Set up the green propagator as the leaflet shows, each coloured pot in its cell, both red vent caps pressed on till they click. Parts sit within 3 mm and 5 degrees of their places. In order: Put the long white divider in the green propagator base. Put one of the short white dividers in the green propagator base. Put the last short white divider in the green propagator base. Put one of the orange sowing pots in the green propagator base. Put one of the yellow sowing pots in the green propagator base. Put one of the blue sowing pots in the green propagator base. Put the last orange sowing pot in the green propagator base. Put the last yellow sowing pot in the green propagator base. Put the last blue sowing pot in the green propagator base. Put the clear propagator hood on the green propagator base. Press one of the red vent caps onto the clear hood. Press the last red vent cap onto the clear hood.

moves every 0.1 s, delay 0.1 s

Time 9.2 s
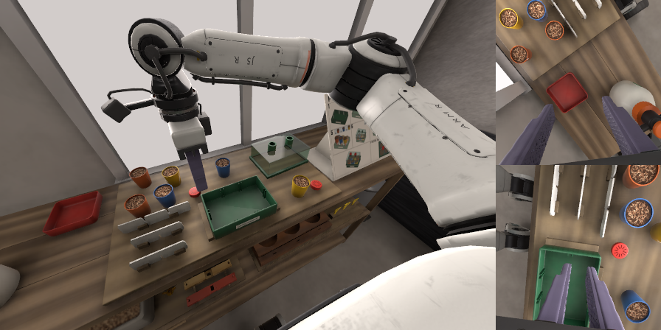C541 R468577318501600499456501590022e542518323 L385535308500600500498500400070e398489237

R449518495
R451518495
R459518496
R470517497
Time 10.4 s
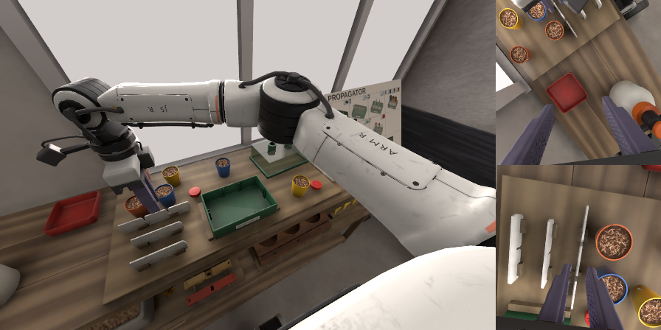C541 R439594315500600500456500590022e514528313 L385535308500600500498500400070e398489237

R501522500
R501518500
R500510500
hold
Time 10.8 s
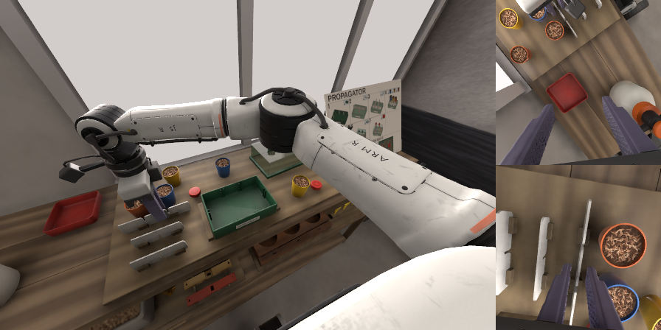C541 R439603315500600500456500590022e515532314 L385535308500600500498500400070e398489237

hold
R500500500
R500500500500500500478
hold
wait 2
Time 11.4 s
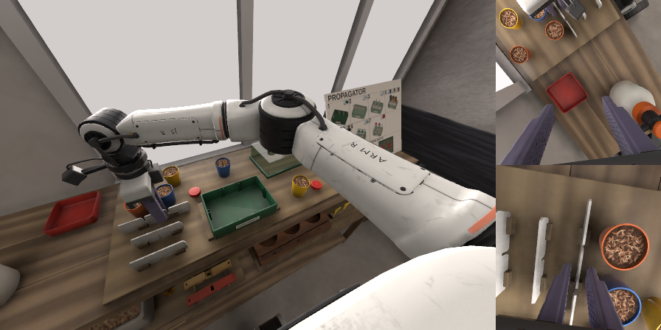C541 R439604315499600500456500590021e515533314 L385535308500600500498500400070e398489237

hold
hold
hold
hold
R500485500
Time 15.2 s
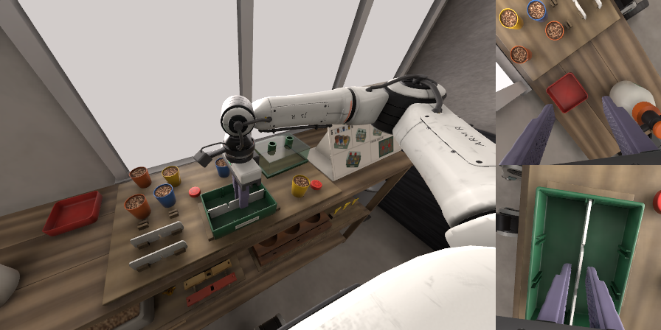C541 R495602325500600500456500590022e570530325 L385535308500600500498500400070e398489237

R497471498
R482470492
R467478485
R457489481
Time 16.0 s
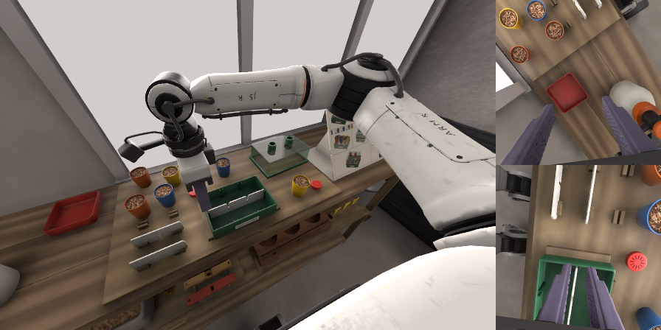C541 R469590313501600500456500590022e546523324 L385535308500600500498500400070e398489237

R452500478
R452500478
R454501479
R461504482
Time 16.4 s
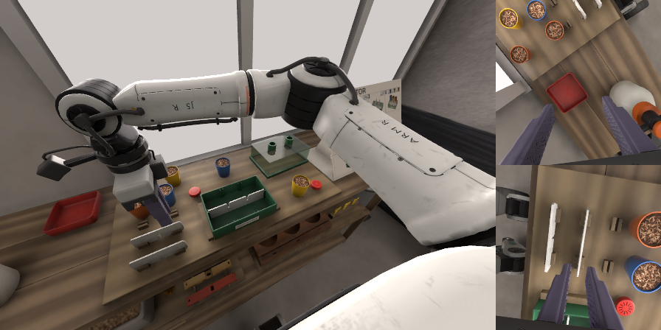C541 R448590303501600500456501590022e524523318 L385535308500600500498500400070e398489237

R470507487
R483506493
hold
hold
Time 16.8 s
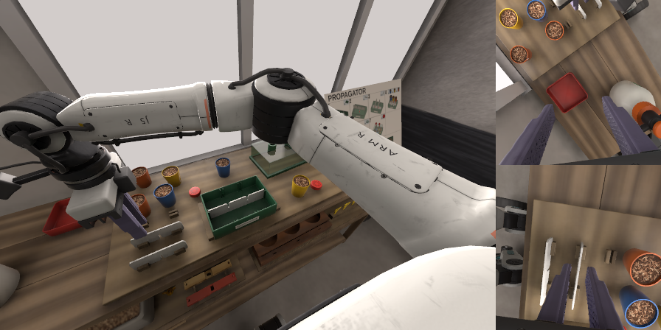C541 R437592298501600500456500590022e511525310 L385535308500600500498500400070e398489237

hold
R500511501
R499523501
R499526501
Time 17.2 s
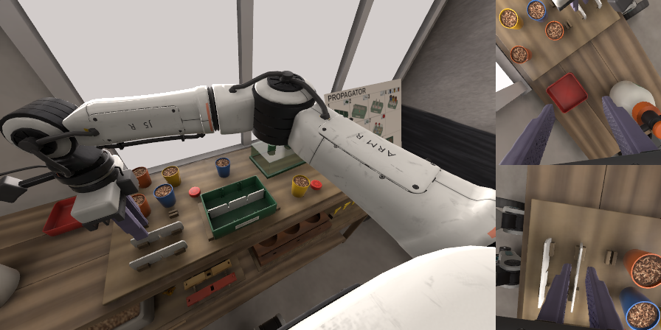C541 R438596298500600500456500590022e511526311 L385535308500600500498500400070e398489237

R500523500
R500513500
hold
R500500500
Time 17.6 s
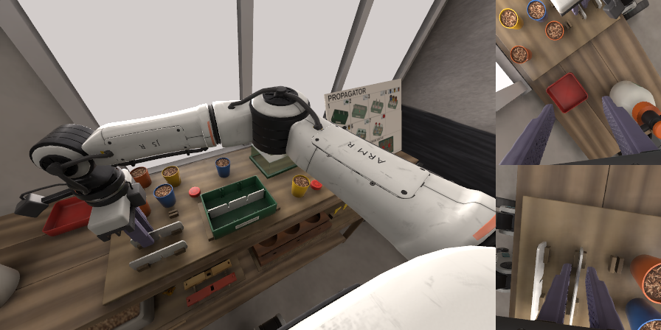C541 R437604298500600500456500590022e511531311 L385535308500600500498500400070e398489237

hold
R500500500500500500478
hold
hold
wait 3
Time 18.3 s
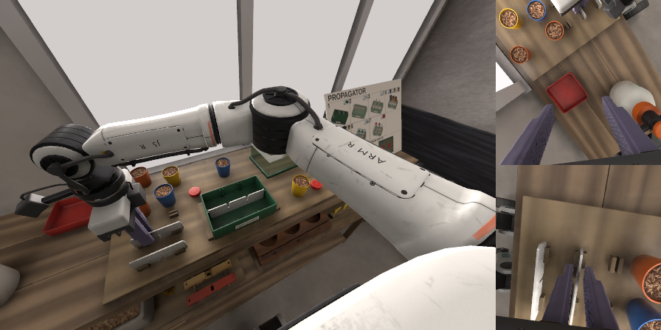C541 R437604298500600500456500590005e511531311 L385535308500600500498500400070e398489237

hold
hold
R500485500
R501470501500502500500
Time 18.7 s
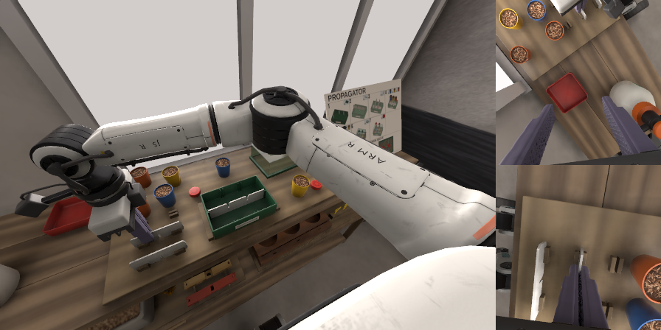C541 R437603298500600500456500590002e511531311 L385535308500600500498500400070e398489237

R508462505500508500500
R516463510500516500500
R524475514500522500500
R528489516500526500500
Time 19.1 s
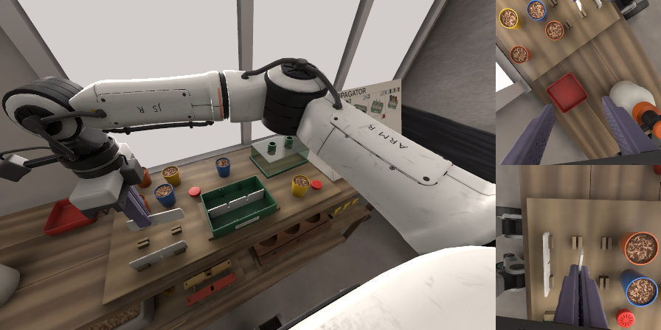C541 R442587302499600501472499596002e515523313 L385535308500600500498500400070e398489237

R529498516499528500500
R529500517499529499500
R529500518500529499500
R529500517500528499500
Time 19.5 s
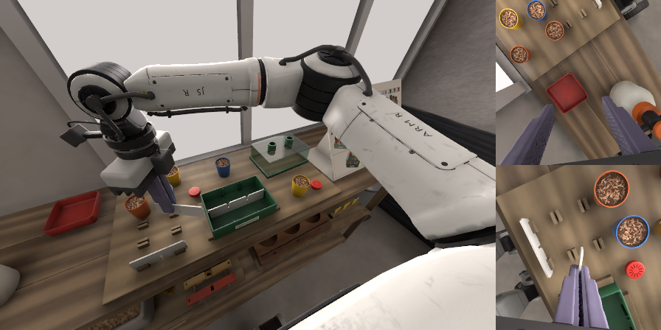C541 R455586309499600500515500599002e528520319 L385535308500600500498500400070e398489237

R529500517500528499500
R529500517500529499500
R529500517500529500500e529494505
R529500517500528500500e528493503
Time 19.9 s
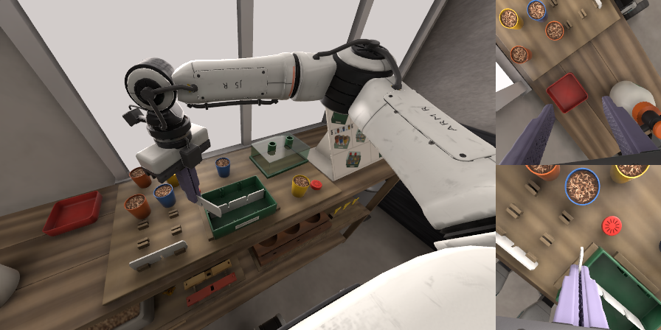C541 R468586316500600501556500583002e541519322 L385535308500600500498500400070e398489237

R529500517500528499500
R528502516499527499500
R524507514500523500500
R518512510500517500500
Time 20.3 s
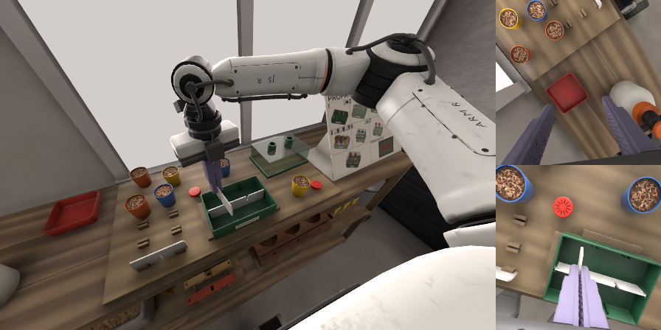C541 R480587324500600500584500554002e554517324 L385535308500600500498500400070e398489237

R509509505500509499500
hold
hold
hold
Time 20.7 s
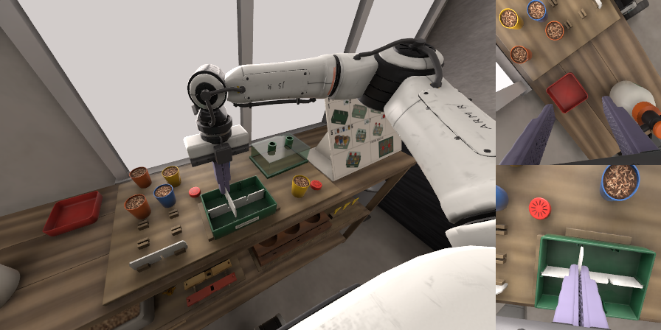C541 R483590326501600500590499543002e558518324 L385535308500600500498500400070e398489237

R499506500
R499511500
R500514500
R500514500
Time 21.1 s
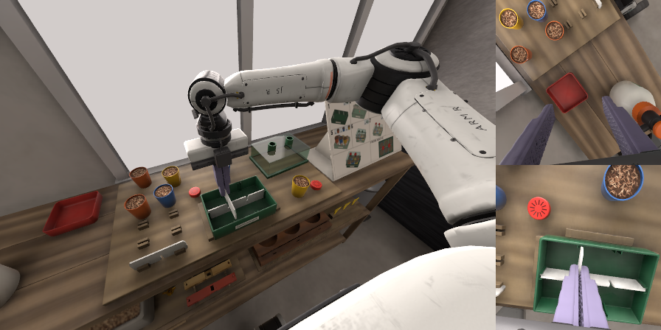C541 R483593326501600500590499543002e558520324 L385535308500600500498500400070e398489237

R500516500500500501500
R500518500
R500516500
R500512500500500500520
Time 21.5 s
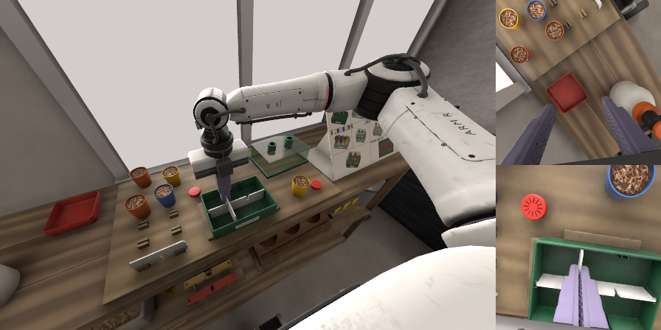C541 R483600326500600500590500543002e558523325 L385535308500600500498500400070e398489237

hold
hold
hold
hold
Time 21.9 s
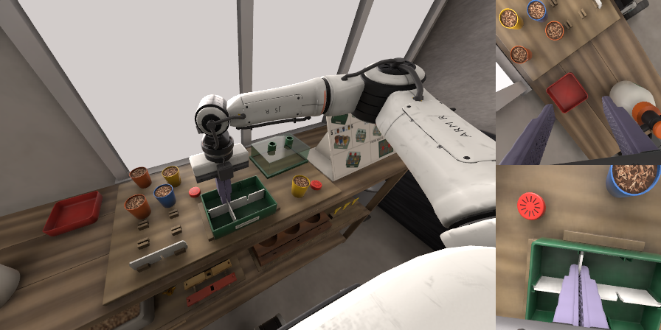C541 R483602326500600500590500543010e558525325 L385535308500600500498500400070e398489237

hold
R500500500
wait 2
R500486500
R498473498500498500500
R491471491500489500500
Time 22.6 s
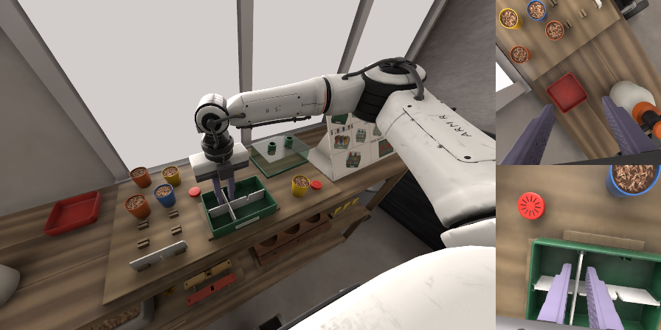C541 R483600326500600500590500543022e558524325 L385535308500600500498500400070e398489237

R483478483500480500500
R478487478500476500500
R476496477500474500500
R476500476500472500500
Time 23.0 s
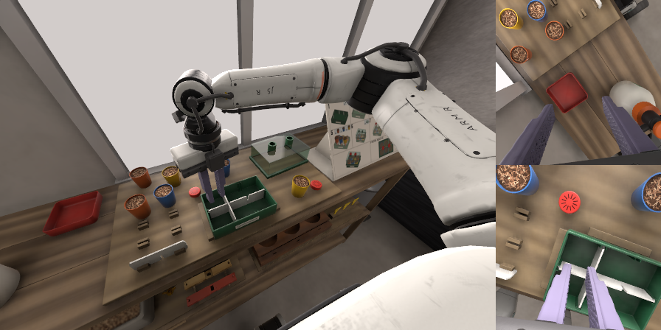C541 R477590319500600500576500565022e552520324 L385535308500600500498500400070e398489237

R476500476500472500500
R476500476500473500500e473497494
R476501476500473500500e473498493
R476500476500473500500
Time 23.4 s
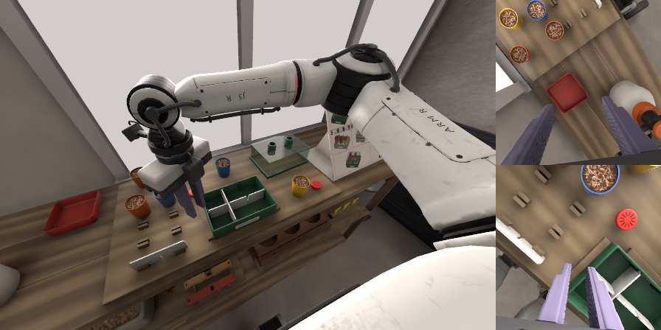C541 R466590309500600500543500590022e540519322 L385535308500600500498500400070e398489237

R476500476500473501500
R476500476500473501500
R476500476500473500500
R476501476500473500500
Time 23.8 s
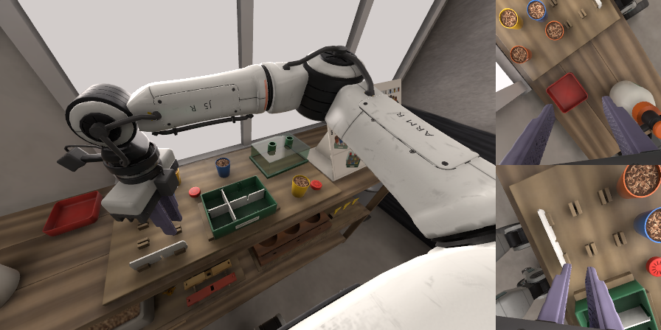C541 R456590298500600501503499600022e528520319 L385535308500600500498500400070e398489237

R476501477499473501500
R480504480499477501500
R485506485500483500500
R492505492500491500500
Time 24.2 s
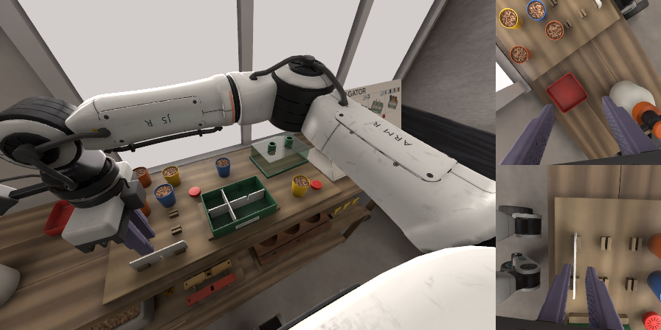C541 R446591288500600500464500593022e517523313 L385535308500600500498500400070e398489237

hold
R500500500500500501500
hold
R500501500
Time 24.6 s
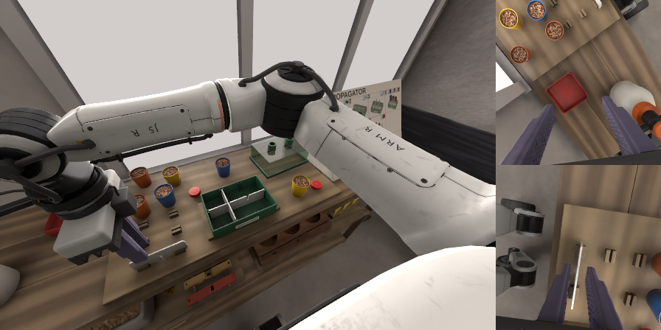C541 R444593286500600500457500590022e514523312 L385535308500600500498500400070e398489237

R500511501
R500522501
R499526500
R500523499
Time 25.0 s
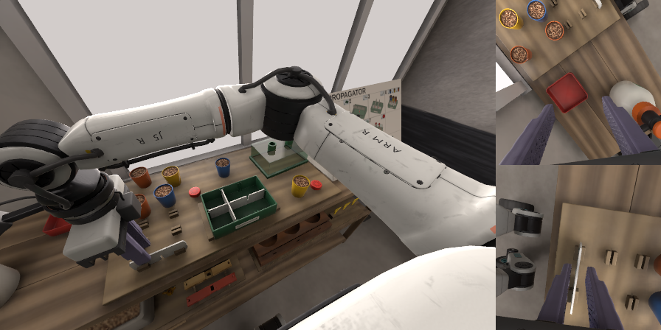C541 R444597286500600500457500590022e514526313 L385535308500600500498500400070e398489237

R500514500
hold
R500500500
hold
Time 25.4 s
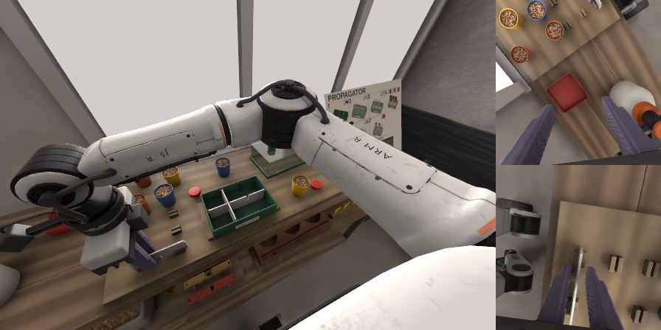C541 R444604286500600500457500590022e514529313 L385535308500600500498500400070e398489237

hold
hold
R500500500500500500478
hold
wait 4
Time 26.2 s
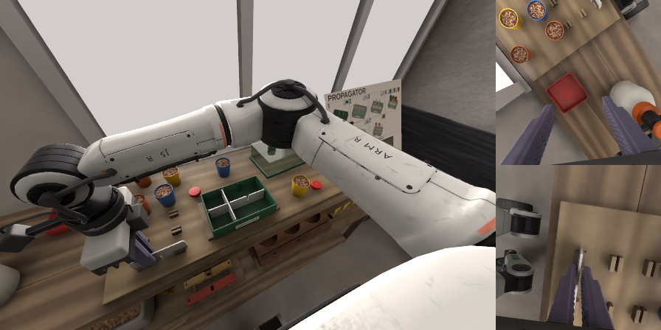C541 R444604286500600500457500590003e514529313 L385535308500600500498500400070e398489237

hold
hold
R500485500
R502470502500501500500
R510464509500508500500
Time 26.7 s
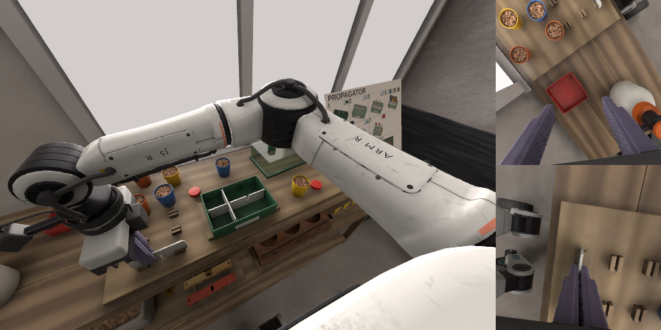C541 R444601286500600500457500590002e514528313 L385535308500600500498500400070e398489237

R519467516500516500500
R526479523500523500500
R531492527500526499500
R533499529500528499500
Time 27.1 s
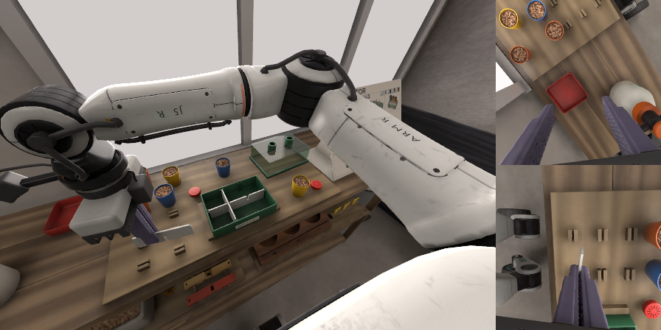C541 R451588293499600500477499597002e523520317 L385535308500600500498500400070e398489237

R534500529500528499500
R534500529500528499500
R533500529500528499500
R533500528500528500500
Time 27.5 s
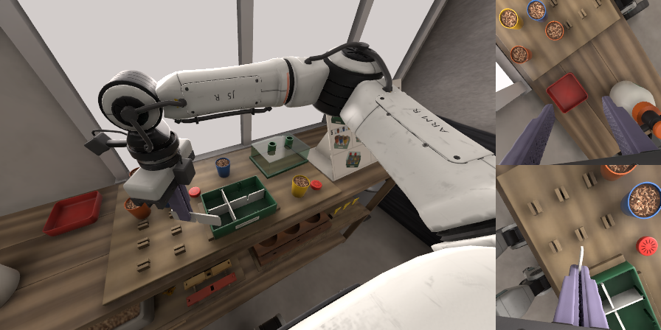C541 R466588305500600500520500598002e539519322 L385535308500600500498500400070e398489237

R533500528500528500500
R533500529500528499500
R533500529500528499500e533497500
R533500529500528499500e533496498
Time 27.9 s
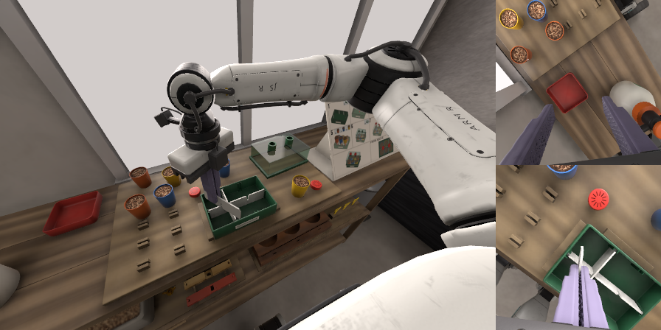C541 R480588318500600500559500581002e555519324 L385535308500600500498500400070e398489237

R533501528500527500500
R528504524500523500500
R520506518500518499500
R511505509500510499500
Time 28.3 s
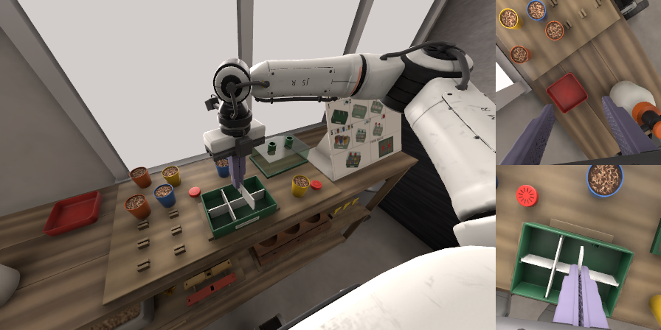C541 R494589330499600500586501551002e569519323 L385535308500600500498500400070e398489237

hold
R500500500
hold
R500501500
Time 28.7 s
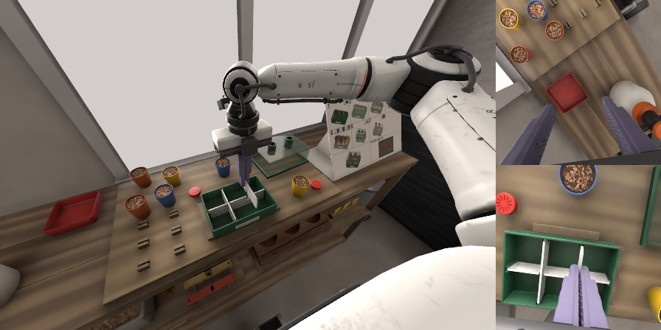C541 R497590332500600500590500543002e571520323 L385535308500600500498500400070e398489237

R500506500
R500511499500499500500
R500513499
R500514500
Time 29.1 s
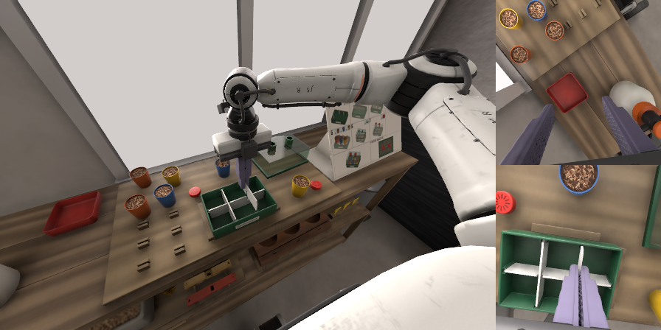C541 R497593332500600500590500544002e571521323 L385535308500600500498500400070e398489237

R500517500
R500519500
R500516500
R500511500500500500520
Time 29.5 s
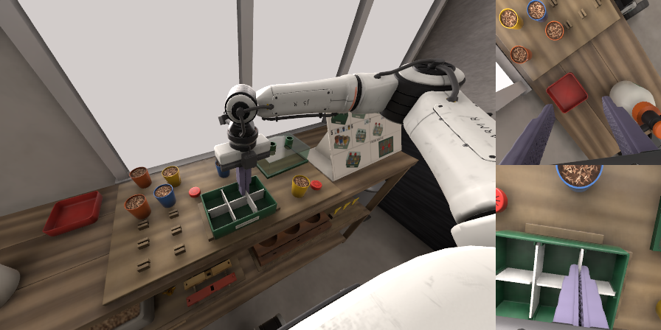C541 R497600332500600500590500544002e571525324 L385535308500600500498500400070e398489237

R500506499
hold
R500501500
hold
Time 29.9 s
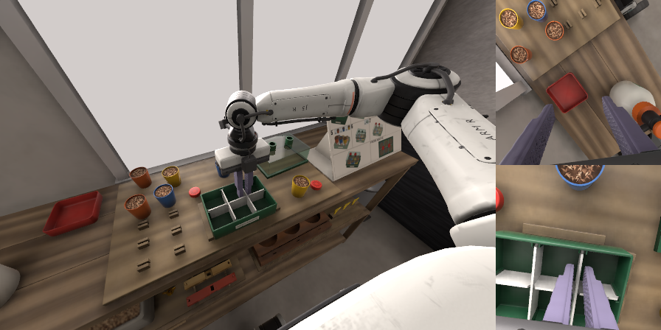C541 R497603332500600500590500544022e571526324 L385535308500600500498500400070e398489237

hold
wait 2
R500485500 L510508505500494500500
R500468500 L522518510500488500500
R500456500 L530525515500484500500e499505506
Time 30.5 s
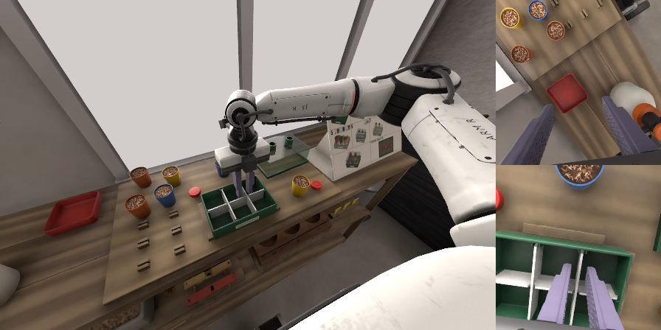C541 R497600332500600500590500544022e571525324 L387537309500600500502500400070e398489237

R503452501500499500500 L534528517501481500500e501506509
R513456504500495500500 L536530518501479500500e503507512
R527464507500490500540 L537530517500479500500e505508515
R539479511500485500540 L537530518500480499500
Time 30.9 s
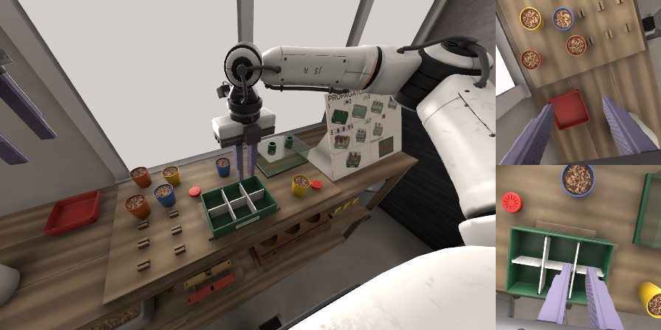C541 R499581333500600500588500547022e574517322 L401549316499600500529500404070e400491241

R547493513500482500540 L536530519501480499500
R550500514500481499540e540509486 L531532522502478498500e506513518
R551501514500480499540e537509484 L525534525504477496500e502517517
R550500514500480499540e534510483 L511535530508476494500
